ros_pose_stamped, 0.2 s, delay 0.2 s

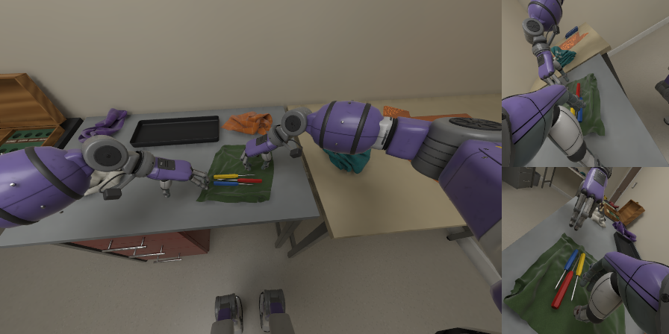R 484 -55 855, -1 0 -100, 17 98 0, 34, tips 15 22 124, 24 72 126, 6 71 125, -10 40 66. L 397 168 882, 0 0 -100, -21 98 0, 96, tips 15 12 123, 23 -103 125, 6 -106 125, -10 -40 66. Base. Head -5 55. Camera 143 -6 1342, 57 -5 -82, -9 -100 0
right_pose: {position: {x: 0.4844, y: -0.0547, z: 0.8551}, orientation: {x: -0.087, y: -0.996, z: 0.002, w: 0.005}}
right_gripper: {position: 0.0342}
right_thumb: {thumb_x: 0.0150, thumb_y: 0.0221, thumb_z: 0.1244}
right_index: {index_x: 0.0236, index_y: 0.0716, index_z: 0.1258}
right_middle: {middle_x: 0.0061, middle_y: 0.0709, middle_z: 0.1251}
right_ring: {ring_x: -0.0100, ring_y: 0.0400, ring_z: 0.0660}
left_pose: {position: {x: 0.3967, y: 0.1676, z: 0.8822}, orientation: {x: -0.105, y: 0.995, z: -0.001, w: 0.000}}
left_gripper: {position: 0.0960}
left_thumb: {thumb_x: 0.0149, thumb_y: 0.0123, thumb_z: 0.1227}
left_index: {index_x: 0.0231, index_y: -0.1033, index_z: 0.1251}
left_middle: {middle_x: 0.0062, middle_y: -0.1060, middle_z: 0.1255}
left_ring: {ring_x: -0.0100, ring_y: -0.0400, ring_z: 0.0657}
base: {forward: 0.0000, left: 0.0000, turn_left: 0.000}
head: {pan: -0.086, tilt: 0.958}

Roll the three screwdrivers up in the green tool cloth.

right_pose: {position: {x: 0.4966, y: -0.0443, z: 0.8275}, orientation: {x: -0.087, y: -0.996, z: 0.001, w: 0.002}}
right_gripper: {position: 0.0343}
right_thumb: {thumb_x: 0.0151, thumb_y: 0.0213, thumb_z: 0.1248}
right_index: {index_x: 0.0237, index_y: 0.0722, index_z: 0.1251}
right_ring: {ring_x: -0.0099, ring_y: 0.0400, ring_z: 0.0661}
left_pose: {position: {x: 0.3964, y: 0.1676, z: 0.8825}, orientation: {x: -0.104, y: 0.995, z: -0.002, w: 0.000}}
left_gripper: {position: 0.0959}
left_thumb: {thumb_x: 0.0150, thumb_y: 0.0124, thumb_z: 0.1227}
left_index: {index_x: 0.0234, index_y: -0.1061, index_z: 0.1240}
left_middle: {middle_x: 0.0063, middle_y: -0.1062, middle_z: 0.1254}
left_ring: {ring_x: -0.0101, ring_y: -0.0400, ring_z: 0.0658}
base: {forward: 0.0000, left: -0.0001, turn_left: 0.000}
